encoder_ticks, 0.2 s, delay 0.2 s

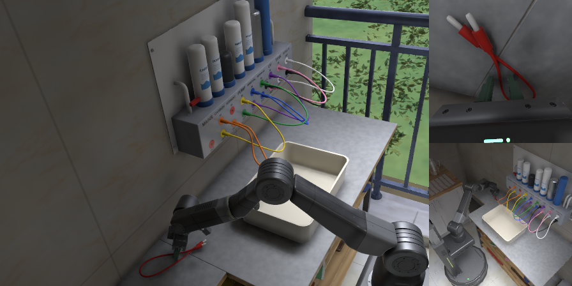R joints -22 62 51 5 46 165, 767 232 819, 29 19 -94, -56 83 0, 28. Torso joints 403. Base. Camera -32 890 1992, 52 -63 -58, -82 -55 -13
1798,2759,2632,2107,2577,3929,28,403,0,0,2048

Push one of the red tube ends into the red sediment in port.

1799,2764,2628,2108,2576,3928,28,403,0,0,2048
